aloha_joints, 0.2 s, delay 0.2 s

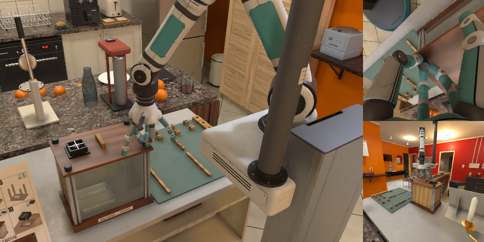R joints -39 23 125 0 31 40, 392 268 284, 1 1 -100, 100 -3 1, 15, tips 0 -15 146, 89 -29 145, 9 13 146, -8 12 145, -90 -29 145. Torso joints 985. Base. Camera -428 679 935, 70 -47 -53, -53 -84 5
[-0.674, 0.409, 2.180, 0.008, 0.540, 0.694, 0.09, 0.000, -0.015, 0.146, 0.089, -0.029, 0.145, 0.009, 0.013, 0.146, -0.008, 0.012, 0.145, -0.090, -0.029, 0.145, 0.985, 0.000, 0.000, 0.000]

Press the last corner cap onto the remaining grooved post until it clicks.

[-0.673, 0.432, 2.176, 0.008, 0.520, 0.692, 0.00, 0.000, 0.013, 0.125, 0.090, -0.029, 0.145, -0.006, -0.011, 0.126, 0.005, -0.008, 0.129, -0.090, -0.029, 0.145, 0.985, 0.000, 0.000, 0.000]
